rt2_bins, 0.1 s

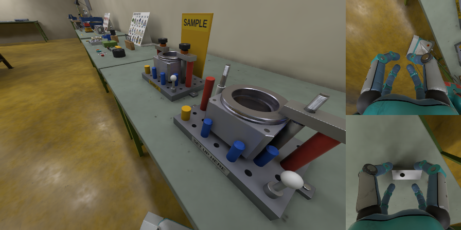R 262 -688 847, -1 1 -100, -81 58 1, 61, tips 0 -38 123, 37 0 123, 0 37 123, -37 0 123. L 313 444 1110, 1 0 -100, 88 -47 0, 24, tips 0 19 123, 19 0 123, 0 -19 123, -19 0 124. Base. Camera 156 26 1033, 71 23 -66, 31 -95 0

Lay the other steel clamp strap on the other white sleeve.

0 128 128 125 128 128 128 129 128 128 128 128 128 128 128 128 128 128 128 128 128 128 128 128 128 128 205 128 128 128 128 128 128 128 128 128 128 128 128 128 128 128
